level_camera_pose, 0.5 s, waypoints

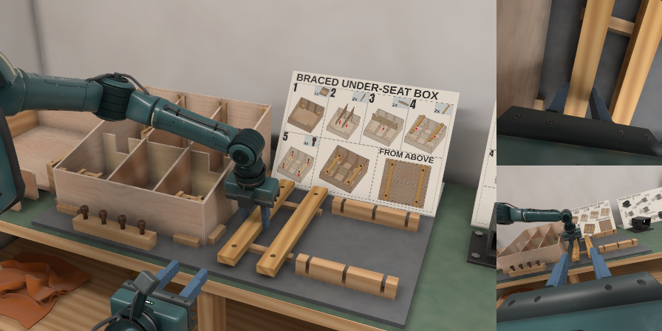R -90 541 724, 41 0 91, 91 0 -41, 40. L 23 683 1112, 11 97 23, 92 0 -40, 37. Base. Camera 723, 0 44 90, 100 -1 0
R477635431541500591591500459040 L506671528511597523592500460037 B500500500

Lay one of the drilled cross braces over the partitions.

L506659528511596525592499460000
